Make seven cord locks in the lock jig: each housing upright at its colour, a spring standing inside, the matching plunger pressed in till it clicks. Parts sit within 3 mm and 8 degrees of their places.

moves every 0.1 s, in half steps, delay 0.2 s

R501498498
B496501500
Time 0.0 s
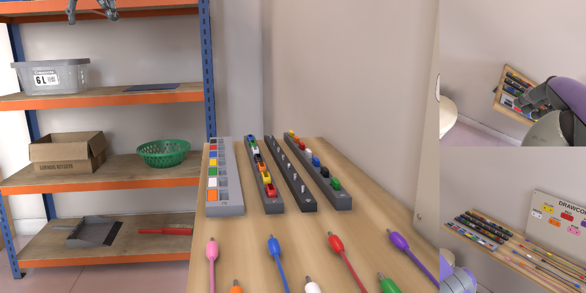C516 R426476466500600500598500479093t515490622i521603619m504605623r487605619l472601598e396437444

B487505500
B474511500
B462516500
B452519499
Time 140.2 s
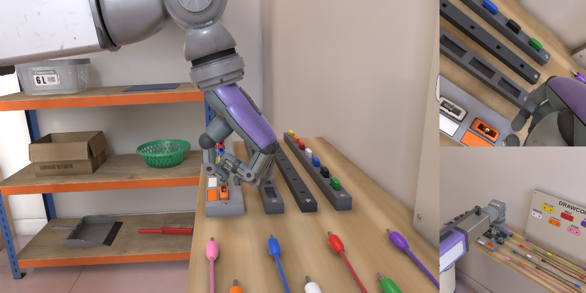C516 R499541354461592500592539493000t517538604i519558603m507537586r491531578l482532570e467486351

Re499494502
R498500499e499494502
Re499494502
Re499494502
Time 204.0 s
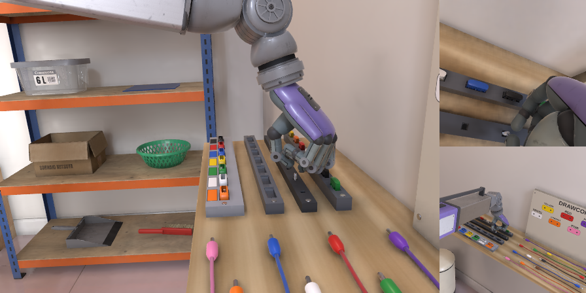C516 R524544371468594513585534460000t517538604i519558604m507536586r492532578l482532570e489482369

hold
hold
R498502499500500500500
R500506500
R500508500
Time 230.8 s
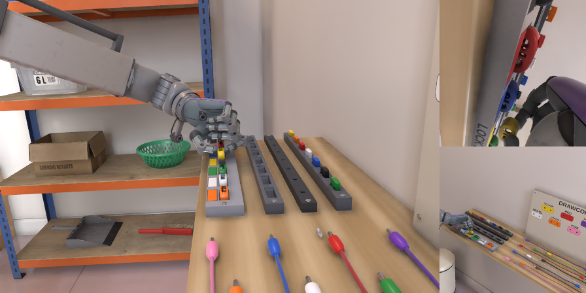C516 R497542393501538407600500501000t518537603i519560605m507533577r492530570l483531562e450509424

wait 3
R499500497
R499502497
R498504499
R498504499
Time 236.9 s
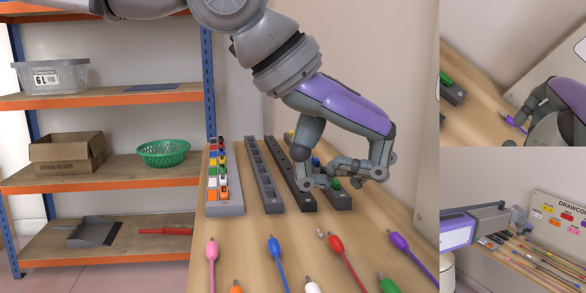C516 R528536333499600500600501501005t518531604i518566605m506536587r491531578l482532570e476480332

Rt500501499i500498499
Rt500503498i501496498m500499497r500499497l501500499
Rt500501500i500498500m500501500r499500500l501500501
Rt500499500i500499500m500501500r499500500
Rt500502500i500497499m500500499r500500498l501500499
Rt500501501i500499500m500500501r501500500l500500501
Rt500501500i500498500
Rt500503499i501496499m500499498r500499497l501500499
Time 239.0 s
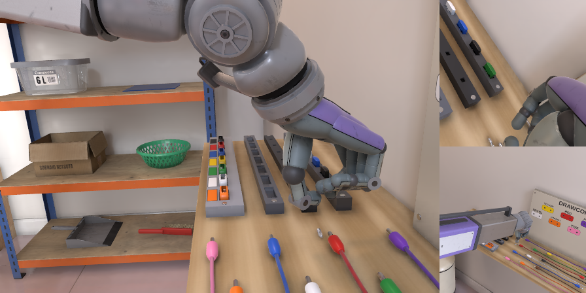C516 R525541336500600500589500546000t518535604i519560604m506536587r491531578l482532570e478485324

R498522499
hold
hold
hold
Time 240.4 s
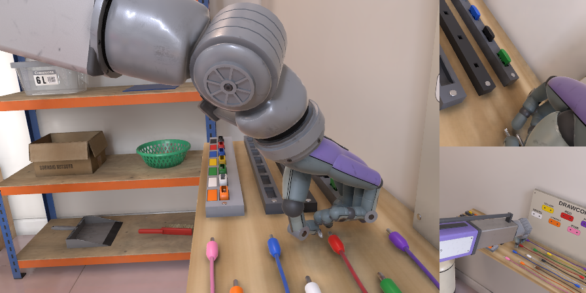C516 R525550336500600500588500547000t518535604i519560604m506536587r491531578l482532570e478493323

R498502499
R498502499
R498502499
R498502499
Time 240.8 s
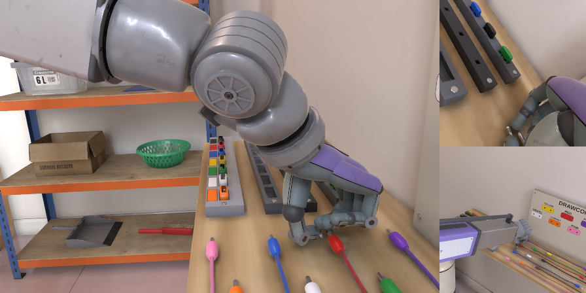C516 R525551336500600500588500547000t518535604i519560604m506536587r491531578l482532570e478494323

R498504499
R498498499
Ri499501502
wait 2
Ri499502501
hold
Rt500503500i500497500
Rt500505500i501496499
hold
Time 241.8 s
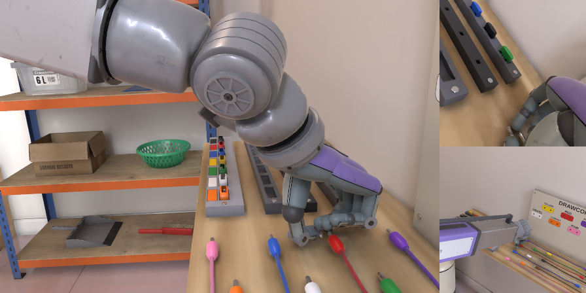C516 R525552336500600500588500547000t518535604i519560604m506536587r491531578l482532570e478494323

Ri501495499
hold
Rt500501500i500497499
R498500499t500498500i500499500
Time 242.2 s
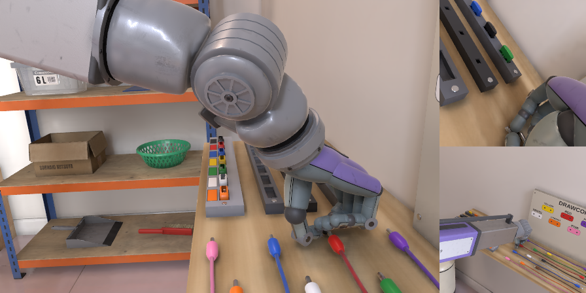C516 R525552336500600500588500547000t518540604i520556603m506536587r491531578l482532570e478494323

Rt500499499i500499499m500499497r501499497l501500498
Rm500498496r501499496l501499497
Rt500501499i500498498m500498496l502499496
Rm500498496r500499496l501499497
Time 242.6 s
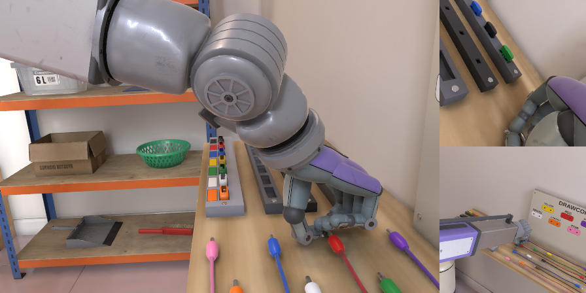C516 R525552336500600500588500547000t518540603i520554603m506536587r491531578l482532570e478494323

Ri500498499m500499496r500499496l501500497
R498500499r500499496
Rm500500497
Rt500502500r500500497l501500499
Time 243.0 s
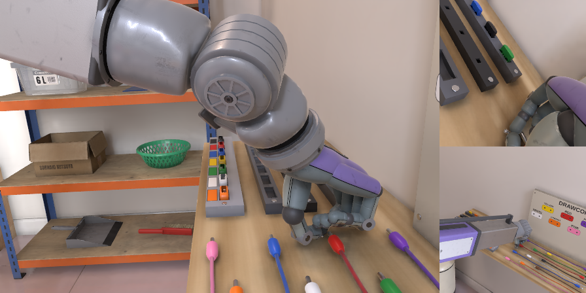C516 R525552336500600500588500547000t518539603i520553602m507534581r492530573l482531566e478494323

hold
R498502499
hold
R498500499
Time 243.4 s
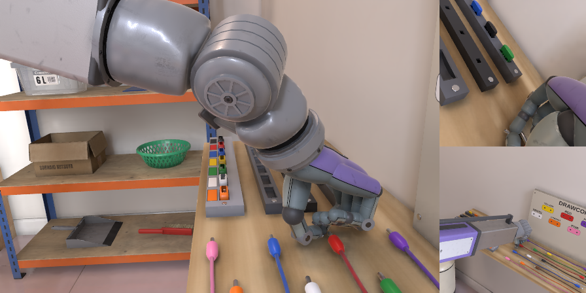C516 R525552336500600500588500547000t518540603i520553602m507534579r492530571l483531564e478494323

hold
hold
hold
hold
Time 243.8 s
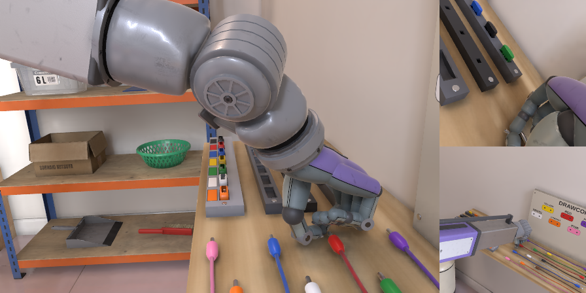C516 R525552336500600500588500547000t517540603i520553602m507534579r492530571l483531563e478494323

hold
hold
hold
R498492499
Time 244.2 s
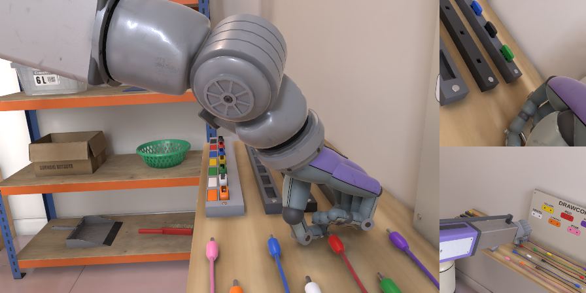C516 R525552336500600500588500547000t517540603i520553602m507534579r492530571l483531563e478494323

R498484499
R498478499
R498476499
R498474499
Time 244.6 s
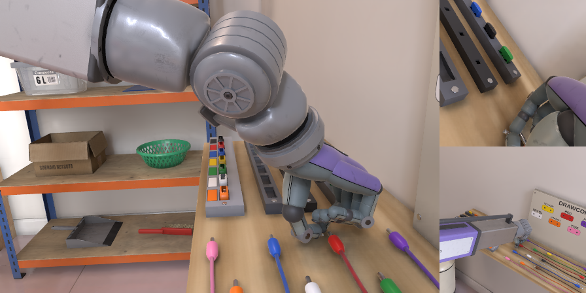C516 R525551336500600500588500547000t517540604i520553602m507534579r492530571l483531563e478493323

R498470499
R498466499
R498464499
R498474499
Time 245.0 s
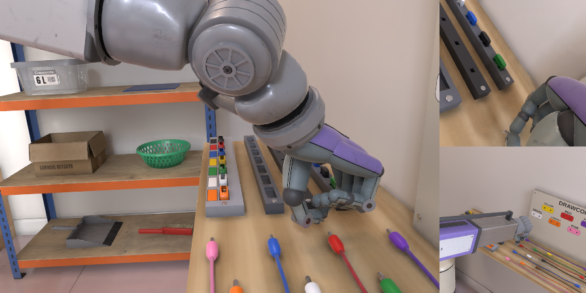C516 R525546336500600500588500547000t517540604i520553602m507534579r492530571l483531563e478489323

Rt500503498i500499500
hold
hold
R498484499
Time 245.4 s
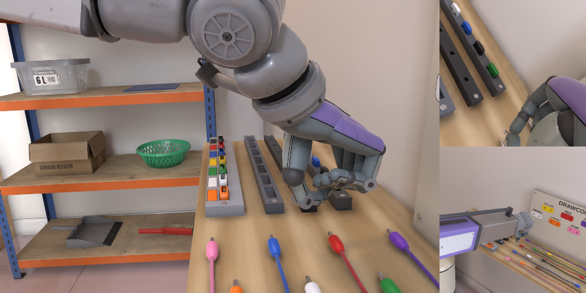C516 R525541336500600500588500547000t517540604i520553602m507534579r492530571l483531563e478485323

R497470501497498496500
R490472506487496491500
R479484514477494484500
R475492518470494480500
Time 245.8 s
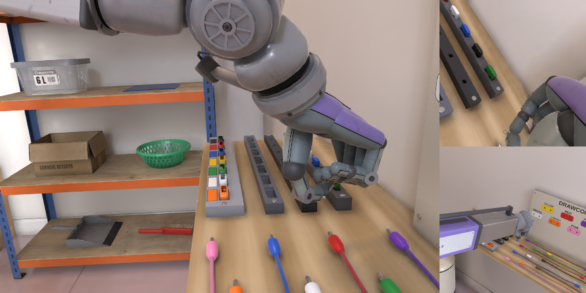C516 R525539336500600500588500548000t517540603i520553603m507534579r492530571l483531563e478483324

R475494518466494478500
R475496518466494478500
R475496518468494479500
R474496520468492479500
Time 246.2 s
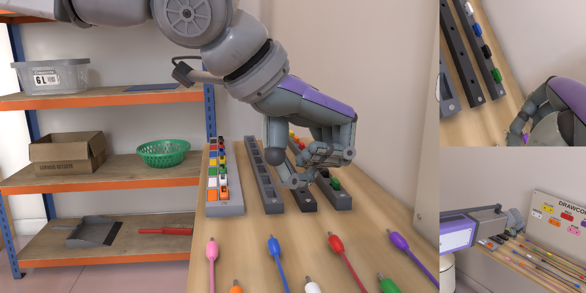C516 R521537338513597482586498551000t517540603i520553603m507534579r492530571l483531563e468482333

R474496520466492478500
R474496520467492476500
R474496520469494477500
R473498517468494479500
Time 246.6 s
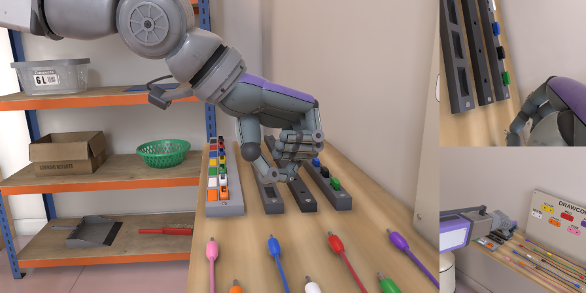C516 R517536341528588462583498556000t517540603i520553603m507534579r492530571l483531563e457484343

R475496518468494479500
R475498518468492479500
R476498517470492480500
R476498517470494480500
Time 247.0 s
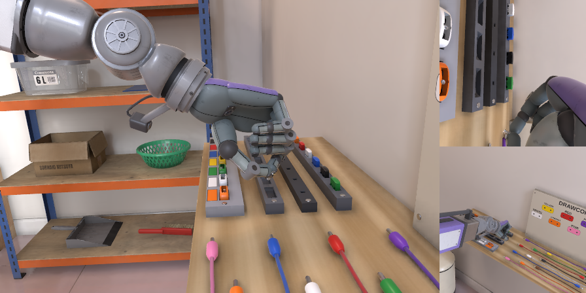C516 R513535345542573446580498560000t517540603i520553603m507534579r492530571l483531563e447488352

R476498517470494480500
R476498517470494480500
R476500517468494479500
R476498517467494476500
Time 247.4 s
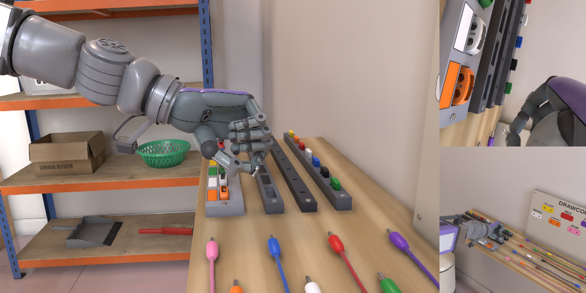C516 R508534348554554436577499564000t517540603i520553603m507534579r492530571l483531563e438494358

R476498519467492476500
R481506515475494483500
R489520508487496491500
R498530499
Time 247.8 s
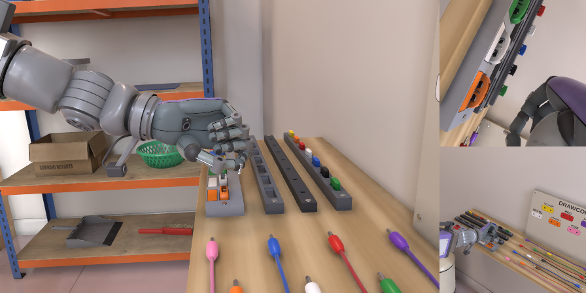C516 R504534352563531429574502567000t517540603i520553603m507534579r492530571l483531563e431502363

R501534498
R499526497
hold
R499502497
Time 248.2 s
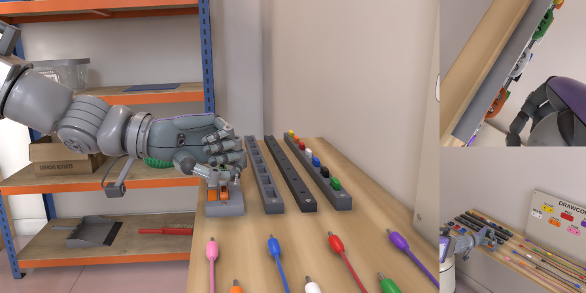C516 R503538353566524429573503568000t517540603i520553603m507534579r492530571l483531563e430509364

hold
hold
R498500499
R498504499
R498508499
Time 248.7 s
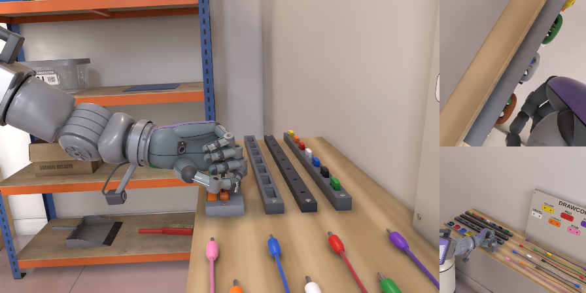C516 R503541353566524429573503568000t517540603i520553603m507534579r492530571l483531563e430510364

R499510497
R499508497
R499506497
R498506499
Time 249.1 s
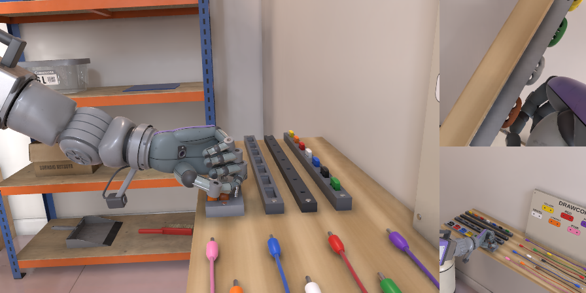C516 R503542353566524429573503568000t517540603i520553603m507534579r492530571l483531563e430511365

R498506499
hold
hold
Rt501502498
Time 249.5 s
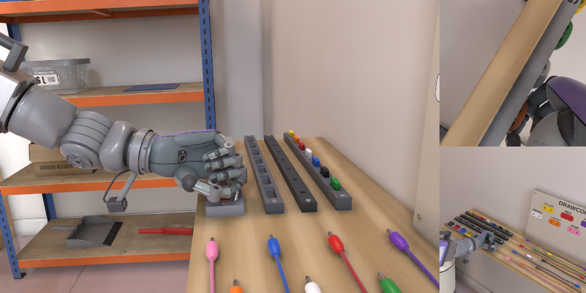C516 R503544353566524429573503568000t517540603i520553603m507534579r492530571l483531563e430513365

Rt500501500i500499500r500500499
Rt500499500i500501500r500500501l501500500
Rr499500500l499500500
Rt500499500r500500499l499500500
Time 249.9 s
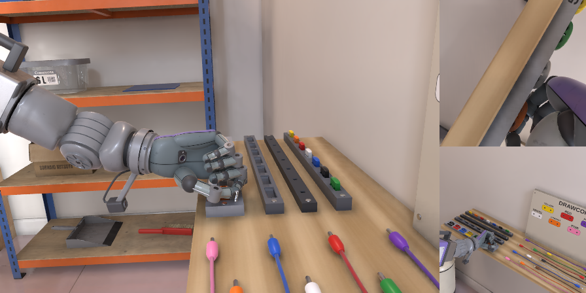C516 R503544353566524429573503568000t517540604i520553603m507534579r492530571l483531563e430513365

Rt500498500i500502501r500500499l500501500
Rt500497500i499503501l501500500
Rt500494501i499507502m500500501r500500501l501500501
Ri498509502m500501503r500501503l500501502
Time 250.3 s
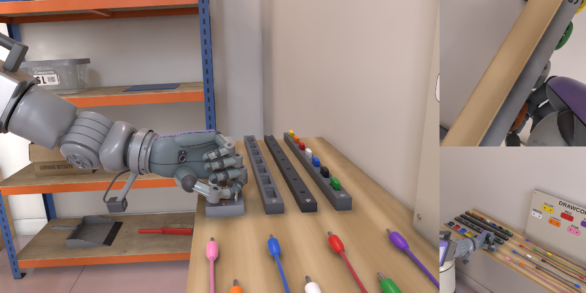C516 R503544353566524429573503568000t517538603i520554603m507534579r492530571l482531563e430513365

Rt500498500i498509501m500501505r499500504l500501504
Rm500501505r499500504l500502504
Rm500501504r499501503l500501502
Rm500501503r500501503l500501502
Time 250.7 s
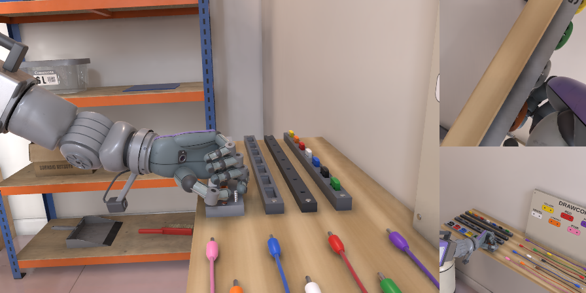C516 R503544353566524429573503568000t517533604i518563605m507534581r492530573l482532565e430513365

R498492499i500499500r500501502l500500502
R498482499m499501502l500500504
R499472497i500497500
R499468497i500497500l500500501
R499468497l500500501
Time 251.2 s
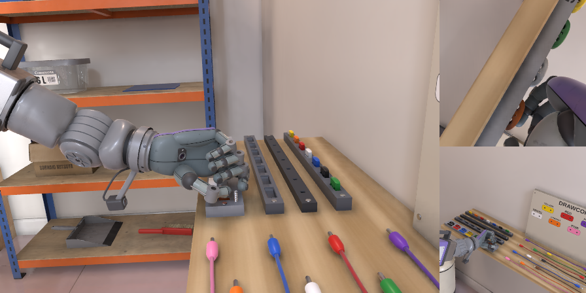C516 R503542353566524429573503568001t517534604i518565605m507536586r491531578l482532569e430512365

R500470500
R499478497510506503500
R501490494521512507500
R500496491531518509500
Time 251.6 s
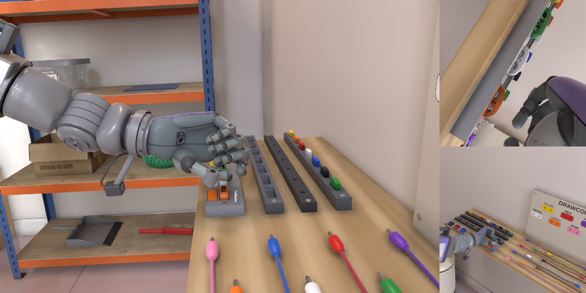C516 R503537353566524429573503568000t517534604i518562605m506536587r491531578l482532570e429507364

R500500491535520511500
R500500491536520512500
R500500491535518511500
R500500491535520511500
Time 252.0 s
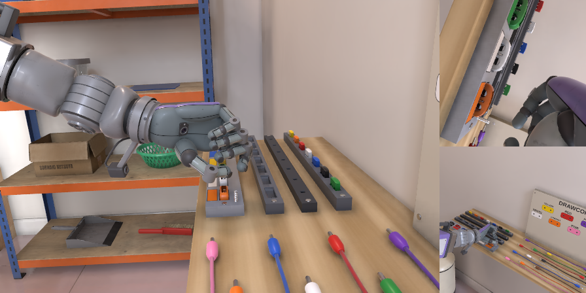C516 R503536351556541428580496560000t517534604i518562605m506536587r491531578l481532570e432501365

R500500491534520513500
R500500491534520513500
R500500491535520511500
R500500491535520511500
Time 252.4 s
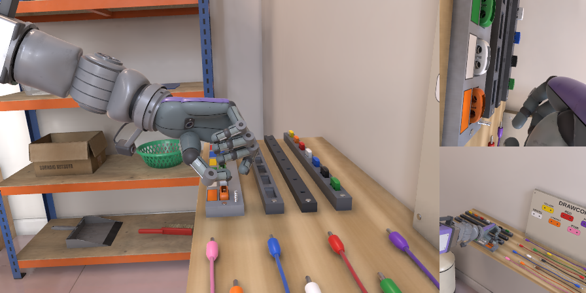C516 R503537350544559432587491549000t517534604i518562605m506536587r491531578l481532570e435495364

R500500491536520512500
R500500491535520511500
R499500493535520511500
R499500493535520511500
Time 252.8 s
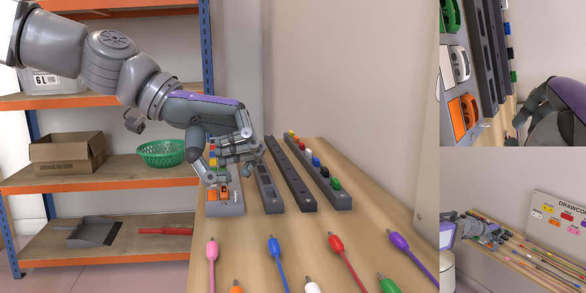C516 R502538349528579445594489533000t517534604i518562605m506536587r491531578l481532570e440490361

R500500491535518511500
R498502490535518511500
R498500490535520511500
R499500493536520512500
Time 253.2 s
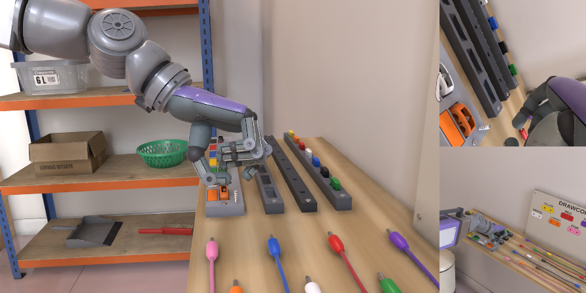C516 R502539348515591462598491518000t517534604i518562605m506536587r491531578l481532570e444486357

R500500491536520512500
R500500491535520511500
R500500491533520510500
R498504495525514508500
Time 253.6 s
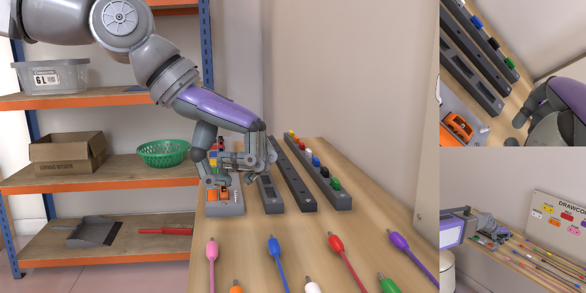C516 R502540348504599484600497503000t517534604i518562605m506536587r491531578l481532570e448483350

R497508496
R498508499
hold
hold
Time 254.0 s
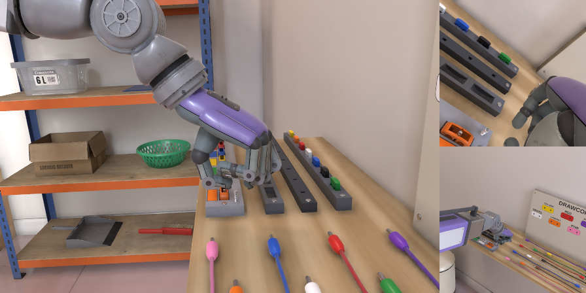C516 R502541347497600501600503493000t517534604i518562605m506536587r491531578l481532570e451483345

hold
R497502519t500501500i500497499
R495508536t501500500i500498499
R496516534t501501499i501497498m501499497r500499497l501500498
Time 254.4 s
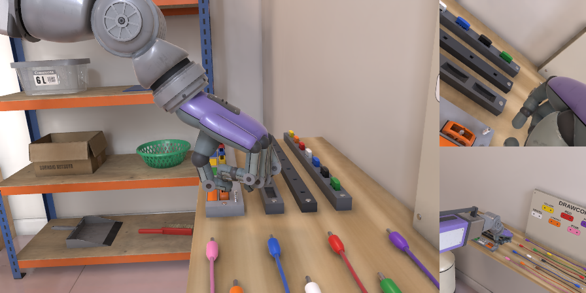C516 R502542348497600500600503493000t517534604i518562605m506536587r491531578l481532570e451483346

R498520517t500501501i500499500m500501500r500500499l501500500
R497518505t500501500i500498500m500500499
R498512499t500502500i500498500m500499498r500500497l501500499
Rt500500499i500499500m500500501r500500501l500500501
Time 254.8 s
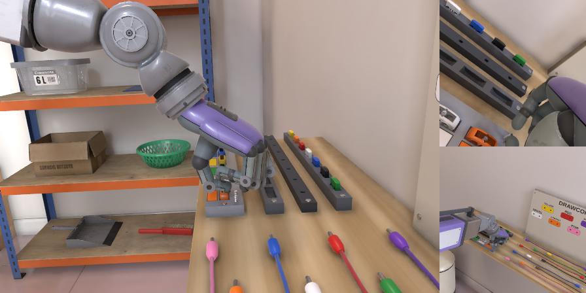C516 R501545353497600500600503493000t518535604i519560604m506536585r491531577l482532569e451486350

R499500497t500501500
Ri500501500
hold
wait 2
Ri500499500m500500499r500500498l501500500
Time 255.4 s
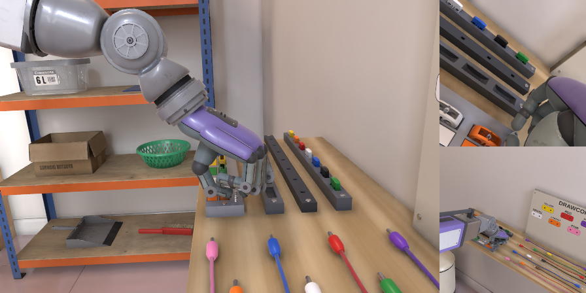C516 R501546353497600500600503493000t518537604i519559604m506536586r491531578l482532570e451487350

Rt500501500m500500501r500500499l501501501
Rm500500499l501501500
Rr500500499l500500499
Ri500499500m500501500r499500500l500500501
Rm500500501r500500499l500500501
Rm500500499r500500499l501500500
Rm500500501r501500500l501501501
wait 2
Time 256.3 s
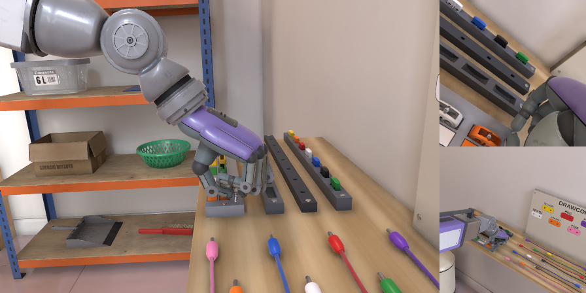C516 R501546353497600500600503493000t518538604i519558604m506536586r491531578l482532570e451487350

Rt500503500i501497499r499500500
Rt500504501i501495499
Rt500504500
Rt500499499i500499499m500500499r500500498l500500499
Rt500499498m500499498r500499497l501499498
